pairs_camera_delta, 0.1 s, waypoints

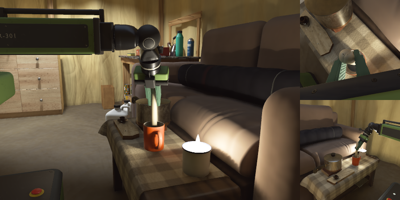R 15 5 848, 8 73 68, 99 4 -16, 21. Camera 359, 0 -98 -20

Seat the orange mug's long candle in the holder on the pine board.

position x=+0 y=-35 z=-7 rotation rx=-0.9 ry=+0.1 rz=-0.3 grip=-20
